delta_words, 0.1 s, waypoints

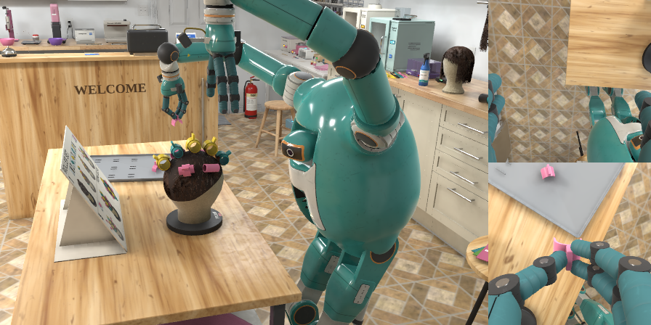R -234 453 1763, 5 95 29, 71 -24 66, 1, tips 0 -10 145, 12 9 146, -12 7 147. L -46 225 1016, 0 100 0, -30 0 95, 126, tips 0 75 145, 12 -74 147, -12 -74 147. Base. Camera 722, 1 34 94, 100 -2 0

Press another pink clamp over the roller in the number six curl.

R right 11 up 48 near 92 tipaway 7 ccw 13 tipright 7 close 1t500510495i500493497m500492496 L down 1 tipaway 0 B500500500
